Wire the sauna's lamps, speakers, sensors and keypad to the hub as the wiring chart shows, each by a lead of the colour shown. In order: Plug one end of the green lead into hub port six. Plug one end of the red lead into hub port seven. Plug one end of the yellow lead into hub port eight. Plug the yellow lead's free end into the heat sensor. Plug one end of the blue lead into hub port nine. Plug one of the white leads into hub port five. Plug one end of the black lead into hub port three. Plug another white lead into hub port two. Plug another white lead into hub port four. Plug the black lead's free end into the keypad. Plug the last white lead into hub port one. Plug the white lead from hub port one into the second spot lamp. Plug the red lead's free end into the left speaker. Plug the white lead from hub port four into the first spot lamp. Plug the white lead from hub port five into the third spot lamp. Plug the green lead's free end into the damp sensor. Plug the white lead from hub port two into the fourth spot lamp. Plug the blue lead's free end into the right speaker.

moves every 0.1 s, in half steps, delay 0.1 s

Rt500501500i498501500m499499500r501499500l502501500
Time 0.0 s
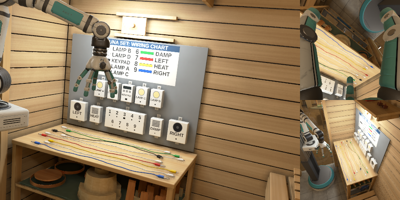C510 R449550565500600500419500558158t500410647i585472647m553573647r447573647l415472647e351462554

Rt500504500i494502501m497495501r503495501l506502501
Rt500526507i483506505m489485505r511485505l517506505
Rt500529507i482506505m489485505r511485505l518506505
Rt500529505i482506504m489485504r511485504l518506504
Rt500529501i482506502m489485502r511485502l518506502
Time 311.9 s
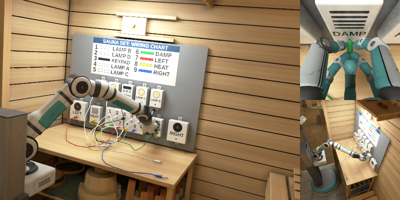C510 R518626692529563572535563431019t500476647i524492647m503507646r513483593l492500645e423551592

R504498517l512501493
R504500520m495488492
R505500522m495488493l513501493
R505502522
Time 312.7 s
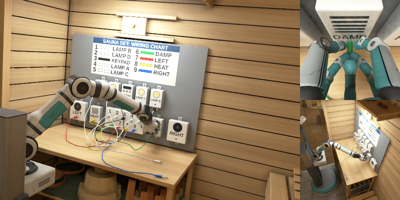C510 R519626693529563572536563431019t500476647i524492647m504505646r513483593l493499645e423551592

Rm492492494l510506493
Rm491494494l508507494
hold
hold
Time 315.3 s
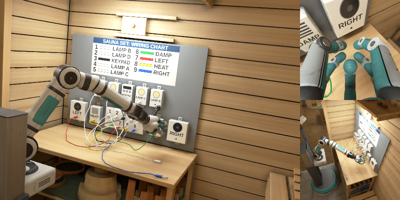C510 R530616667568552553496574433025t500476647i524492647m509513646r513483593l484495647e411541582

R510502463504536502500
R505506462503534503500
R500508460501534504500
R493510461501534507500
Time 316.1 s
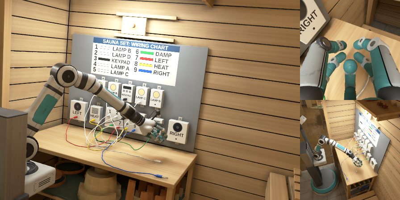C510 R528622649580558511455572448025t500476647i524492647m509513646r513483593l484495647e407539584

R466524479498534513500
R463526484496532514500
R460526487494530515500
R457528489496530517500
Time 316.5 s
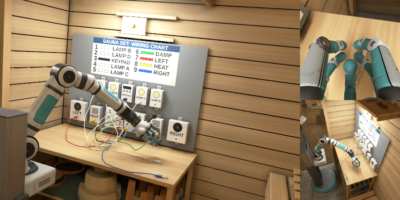C510 R521628646575566493438566457025t500476647i524492647m509513646r513483593l484495647e407541588

R455530491494530518500
R454532492493524516500
R455528496493516514500
R471516496495508510500
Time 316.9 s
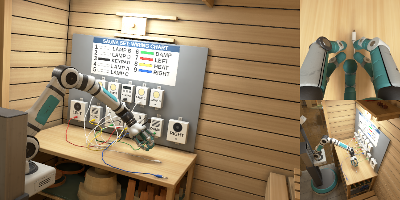C510 R510635644564573477424556467025t500476647i524492647m509513646r513483593l484495647e407543592

hold
hold
hold
hold
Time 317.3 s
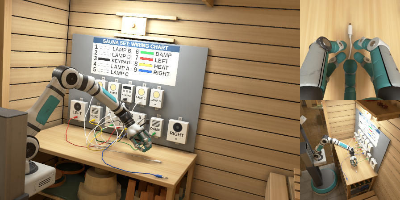C510 R509636644563574476423554467025t500476647i524492647m509513646r513483593l484495647e408543593

R525510489
R550520479
R556526476
R547526478
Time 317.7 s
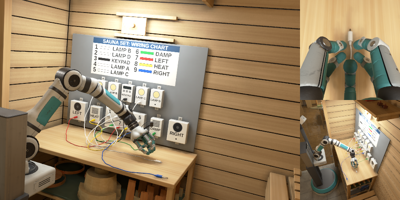C510 R518640641562574476423554467025t500476647i524492647m509513646r513483593l484495647e413546594

R531530484
R516532491
R507524496
R502512499
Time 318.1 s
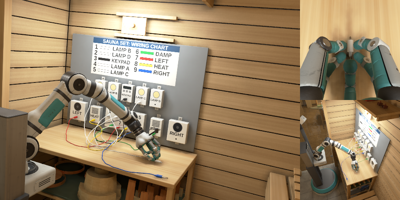C510 R523646639563574476423554467025t500476647i524492647m509513646r513483593l484495647e417549595

R499504498
hold
hold
Rm495493498l509503498
hold
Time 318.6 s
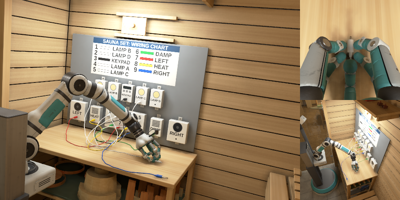C510 R523647639563574476423554467024t500476647i524492647m509512646r513483593l486495647e417549595

Rm494492498l510503497
Rm495493497l508503497
Rm493491496l510504495
Rm492491494l512505493
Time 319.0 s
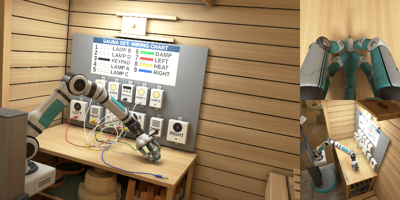C510 R523647639563574476423554467018t500476647i524492647m504504645r513483593l494497645e417549595

Rm491490492l513506491
Rm489490490l514508490
Rm488491490l513509490
Rm487491490l513510490
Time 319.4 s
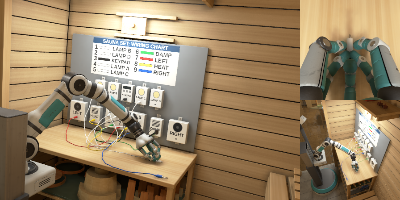C510 R523647639563574476423554467018t500476647i524492647m505504645r513483593l495497645e417549595

hold
hold
Rm493493493l509504493
Rl510504493
hold
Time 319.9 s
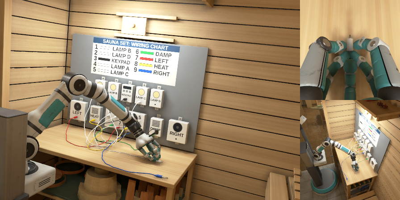C510 R523647639563574476423554467018t500476647i524492647m505504645r513483593l495496645e417549595

Rl509505493
hold
hold
hold
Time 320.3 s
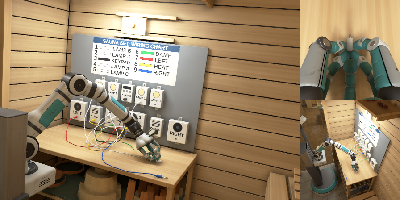C510 R523647639563574476423554467018t500476647i524492647m505503645r513483593l495496645e417549595

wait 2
R499480498502500499500
R497460497505498496500
R497442497507492489500
R497430497510484484500
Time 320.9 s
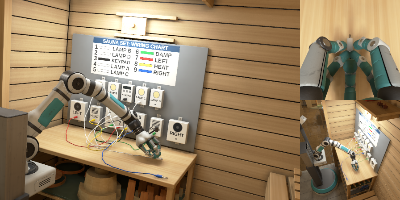C510 R523640639566572480426558466018t500476647i524492647m505503645r513483593l495496645e414546592

R496430498510476481500
R499436498510472481500
R500442500511472482500
R498444501513472484500
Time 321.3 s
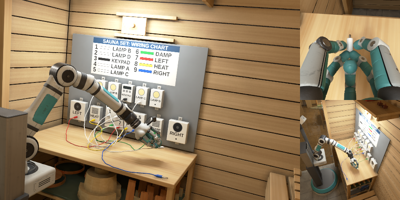C510 R523625639578563499442571459018t500476647i524492647m505503645r513483593l495496645e405538582

R497444503511470485500
R495446507510468487500
R493448511509468489500
R490450513508466491500
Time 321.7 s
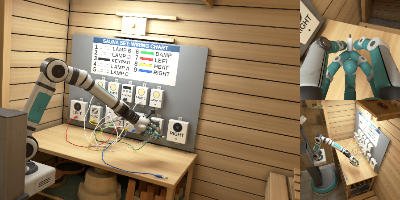C510 R522613642581554523460579453018t500476647i524492647m505503645r513483593l495496645e398534574

R490452516506466492500
R487454519506466495500
R488456520506468495500
R489462518502472496500
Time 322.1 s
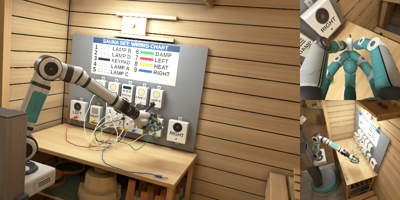C510 R519603647575549545477583449018t500476647i524492647m505503645r513483593l495496645e394532569

R488464520499472498500
R487462524496468501500
R486458527494464502500
R486458530493464501500
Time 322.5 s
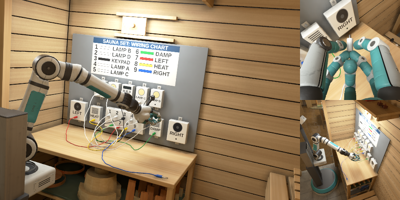C510 R516595653562550560490581443018t500476647i524492647m505503645r513483593l495496645e393531568

R487462534490466501500
R487464537487468500500
R485466539484468500500
R485466541483468501500
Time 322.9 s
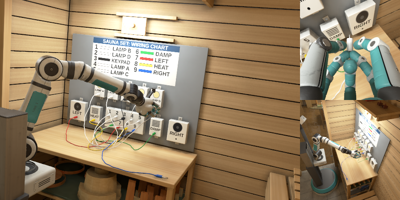C510 R512587663544558569507574433018t500476647i524492647m505503645r513483593l495496645e397533570

R488470544483470501500
R487472550480472501500
R488474554477474498500
R492478559476474497500
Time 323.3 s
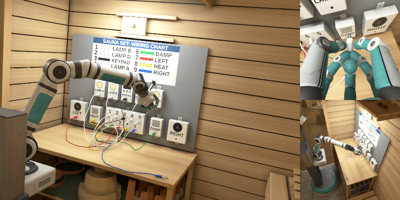C510 R510582673531568567520564426018t500476647i524492647m505503645r513483593l495496645e404536576

R499486567479478497500
R510498570487484498500
R511504556495490497500
R505502527
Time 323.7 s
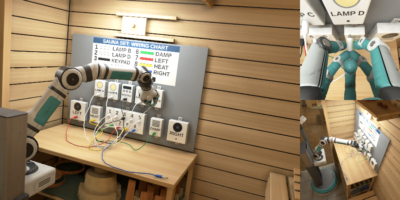C510 R511582688524575562532554422018t500476647i524492647m505503645r513483593l495496645e414544587

hold
hold
R497498497502500499500
hold
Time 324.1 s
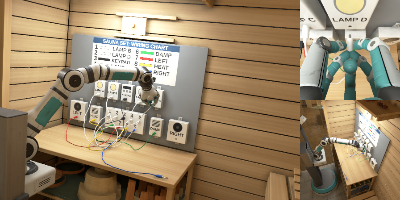C510 R511582688525574562532554422018t500476647i524492647m505503645r513483593l495496645e414544587

hold
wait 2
R506500510
R511500522
R508502522
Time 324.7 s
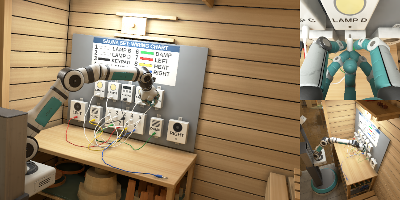C510 R512582690525574562532554423018t500476647i524492647m505503645r513483593l495496645e416546589

R503498513
R501496504
R501498502
R501496504
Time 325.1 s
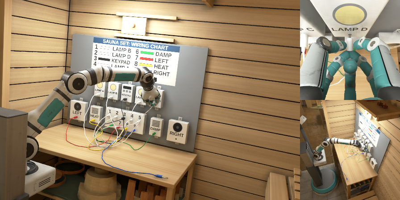C510 R513583692525574562532554423018t500476647i524492647m505504645r513483593l495497645e418548591

R501494504
hold
R501498502
hold
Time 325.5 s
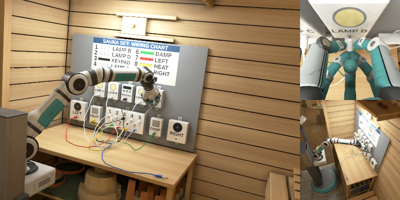C510 R513582693525574562532554422018t500476647i524492647m504505645r513483593l494498645e418548592

hold
hold
R500494503
R501492504502500499500
R501494504513500494500m494492493
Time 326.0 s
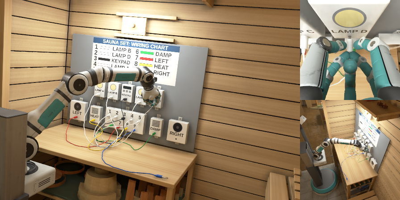C510 R513582693525574562532554422019t500476647i524492647m503506645r513483593l493499645e419549592

R500498503525500489500l511502493
R498500501529500488500
R501500502529500488500
R504500505519500492500
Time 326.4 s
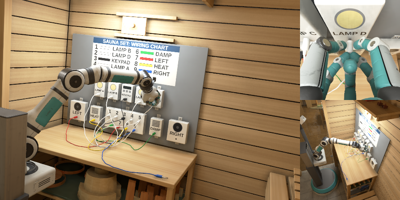C510 R513581694529561574537564433019t500476647i524492647m503507645r513483593l493499645e413543586

R505498509
R503498513
R504498515
R504500517
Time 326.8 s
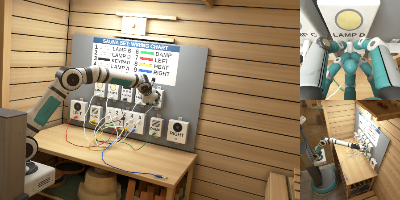C510 R514581694530557577538567436020t500476647i524492647m504508646r513483593l493501645e413543586

R506502519l511499494
R507502523l512499494
hold
R503506516
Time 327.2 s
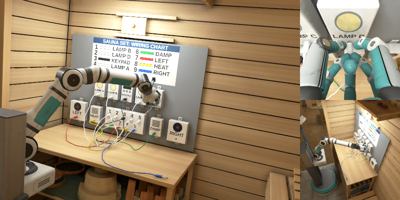C510 R514580695530557577538566436021t500476647i524492647m504509646r513483593l492502645e414544587

R500508503
R497508497
R498504494
R499502496m492493493l510503494
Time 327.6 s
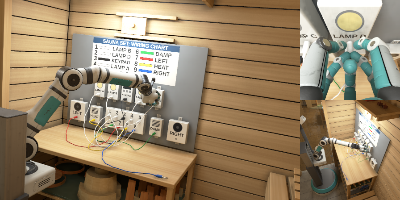C510 R514582695530556577538567436019t500476647i524492647m506505645r513483593l495498645e413543586

Rm492494494l509505494
hold
Rl509506493
Rm504506501l493498501
hold
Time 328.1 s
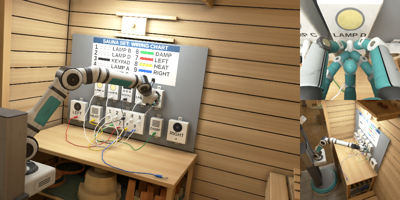C510 R514582695530556577538567436019t500476647i524492647m506505644r513483593l494497645e413543586

Rm505506501l493498501
Rm505506500l492497501
Rm501504501l495499501
hold
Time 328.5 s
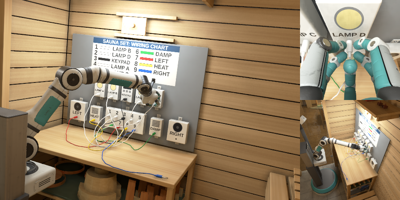C510 R514582694530556577538567436025t500476647i524492647m511512645r513483593l486494646e413543586

Rm498501501
hold
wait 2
R490484482500502500500
R483470462502504499500
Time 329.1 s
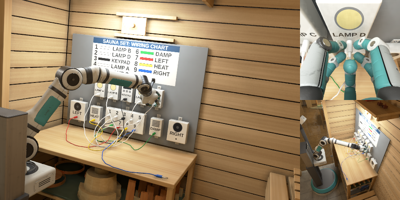C510 R514582694530556577538567436025t500476647i524492647m510513646r513483593l485494646e412542585

R477460436506510500500
R473466418510516502500
R476490410513524502500
R483518409512528505500
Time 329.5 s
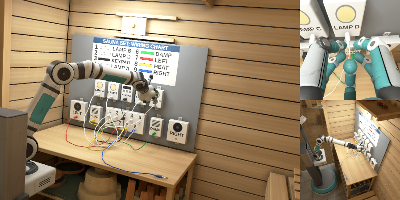C510 R509575677540551576529572437025t500476647i524492647m510513646r513483593l485494646e399534573

R489534415512530505500
R491538421512532505500
R491540424511532507500
R492540426508534506500
